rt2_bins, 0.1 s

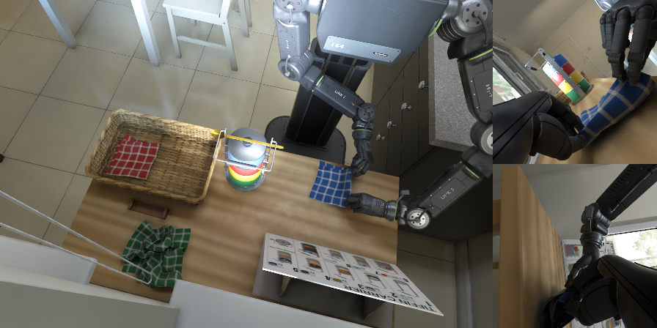R 311 116 41, 65 -34 -68, 71 59 39, 0, tips 13 35 103, 19 47 104, 5 47 105, -9 36 47, -18 35 43. L 419 120 32, -6 -53 -85, 9 84 -53, 0, tips 13 -35 103, 19 -48 105, 5 -48 105, -8 -36 47, -19 -35 43. Base. Camera 841 -185 1069, -42 -5 -91, -22 97 4

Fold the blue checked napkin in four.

0 128 130 126 128 128 128 254 128 128 128 128 128 128 128 128 128 128 128 128 128 128 128 128 130 126 126 127 129 255 128 128 128 128 128 128 128 128 128 128 128 128 128 128 128 128 128 128
